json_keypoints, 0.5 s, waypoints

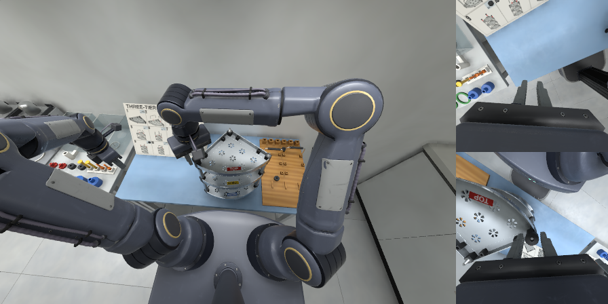R 299 137 341, 0 0 -100, -59 81 0, 35. L 309 476 231, 0 0 -100, -50 -86 0, 20. Base. Camera 42 8 784, 55 4 -84, 8 -100 0
{"right": {"points": [299.5, 137.0, 460.8, 315.5, 114.4, 340.9, 283.4, 158.6, 340.7]}, "left": {"points": [309.1, 476.2, 351.0, 299.3, 459.2, 230.9, 319.2, 493.4, 231.0]}, "base": [0.0, 0.0, 0.000]}

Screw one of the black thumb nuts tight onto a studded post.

{"right": {"points": [300.4, 136.1, 460.8, 305.5, 128.0, 340.8, 294.2, 144.5, 340.8]}, "left": {"points": [309.1, 475.8, 351.1, 299.2, 458.8, 231.1, 319.3, 493.0, 231.2]}, "base": [0.1, 0.3, 0.000]}
